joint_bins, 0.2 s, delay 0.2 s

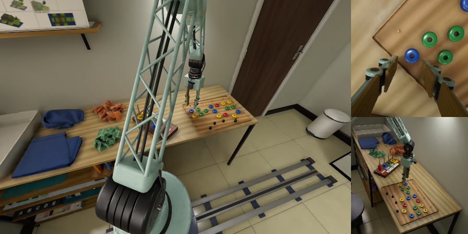R joints 127 40 106 1 35 14, -413 -600 86, 2 1 -100, -62 79 0, 54. Torso joints 54. Base. Head -108 44. Camera -46 132 727, -22 -69 -69, -95 31 0

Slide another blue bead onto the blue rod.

128 129 128 128 127 130 78 128 128 128 128 128 128
